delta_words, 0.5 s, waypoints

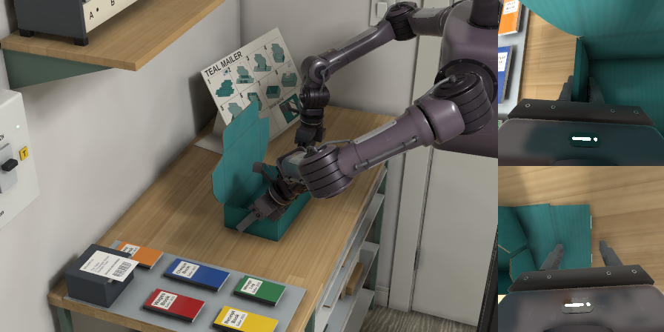R 155 1167 1917, -10 99 -2, 42 6 90, 70. L -22 1173 1602, -65 76 8, 42 27 86, 26. Base. Camera 1199, 0 53 85, 100 1 0

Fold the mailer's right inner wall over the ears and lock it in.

R left 3 down 21 near 6 tipaway 0 L left 2 down 13 near 1 tipaway 1 tipleft 2 close 1 B500500500
